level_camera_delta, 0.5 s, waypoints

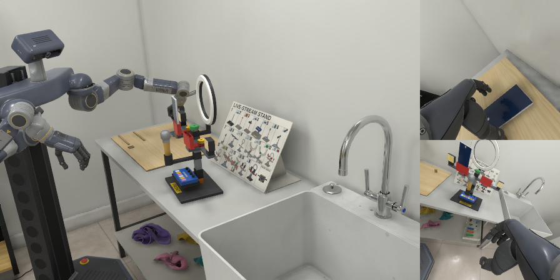R -496 556 1316, -3 99 17, 98 0 17, 40, tips 15 19 125, 21 75 125, 4 74 125, -13 75 121, -28 77 110. L -229 750 2283, -2 100 -1, 52 0 -86, 84, tips 15 3 124, 24 -97 126, 6 -96 125, -10 -40 66, -22 -39 59. Base. Camera 828, -3 36 93, 100 8 0

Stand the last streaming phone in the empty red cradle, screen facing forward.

R500500500t500500500i500500501r500501500l500500500 L504557513501493498499t500500500m500500500r500500500l500500500
